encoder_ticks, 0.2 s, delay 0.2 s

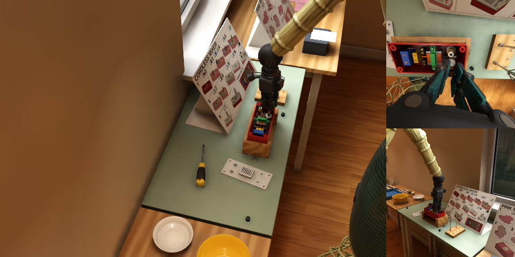R joints 153 25 -2 122 -37 -39 26, 582 -356 143, -8 1 -100, -13 -99 1, 13. Torso joints 625. Base. Camera 286 888 1393, 31 -60 -74, -91 -42 -4
3784,2331,2031,3438,1630,1610,2347,13,625,0,0,2048

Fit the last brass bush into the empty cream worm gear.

3782,2330,2033,3434,1635,1597,2344,9,625,0,0,2048
